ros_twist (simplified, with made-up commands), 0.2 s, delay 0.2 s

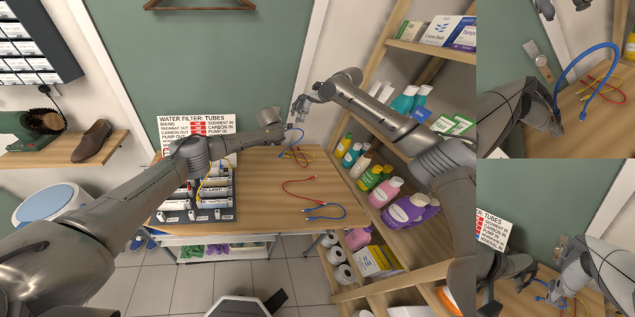R 806 -212 1171, -7 34 -94, 98 19 0, 20, tips 16 26 122, 17 76 124, 7 47 80, -11 43 71. L 806 -139 1018, -4 -17 -98, -100 8 3, 0, tips 18 -39 122, 20 -63 123, 7 -48 68, -11 -46 60. Base. Head 3 43. Camera 141 3 1534, 72 5 -69, 6 -100 0

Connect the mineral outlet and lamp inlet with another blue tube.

right_twist: {linear: {x: 0.009, y: -0.062, z: 0.037}, angular: {x: 0.05, y: 0.01, z: 0.00}}
right_gripper: {position: 0.020}
right_thumb: {thumb_x: 0.000, thumb_y: 0.000, thumb_z: 0.000}
right_index: {index_x: 0.000, index_y: 0.000, index_z: 0.000}
right_middle: {middle_x: 0.000, middle_y: 0.000, middle_z: 0.000}
right_ring: {ring_x: 0.000, ring_y: 0.000, ring_z: 0.000}
left_twist: {linear: {x: -0.002, y: 0.001, z: 0.003}, angular: {x: 0.00, y: 0.00, z: 0.00}}
left_gripper: {position: 0.000}
left_thumb: {thumb_x: 0.000, thumb_y: 0.000, thumb_z: 0.000}
left_index: {index_x: 0.000, index_y: 0.000, index_z: 0.000}
left_middle: {middle_x: 0.000, middle_y: 0.000, middle_z: 0.000}
left_ring: {ring_x: 0.000, ring_y: 0.000, ring_z: 0.000}
cmd_vel: {linear: {x: 0.000, y: 0.000}, angular: {z: 0.00}}
head: {pan: 0.00, tilt: 0.00}
